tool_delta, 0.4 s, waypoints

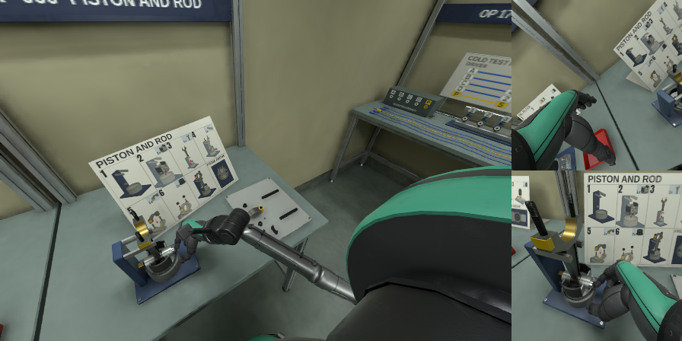R -201 517 253, -47 82 -34, -56 1 83, 18, tips 15 24 125, 15 71 125, 7 43 74, -10 40 66, -21 39 59. L -436 270 91, 0 100 0, 54 0 -84, 96, tips 15 12 123, 21 -106 124, 4 -106 125, -13 -107 122, -28 -104 102. Base. Camera 582, 1 65 76, 100 -2 0

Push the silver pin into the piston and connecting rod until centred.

R509499506500500500499t500500500i501497500m500500500r500500500l500500500 L500500500 B500500500
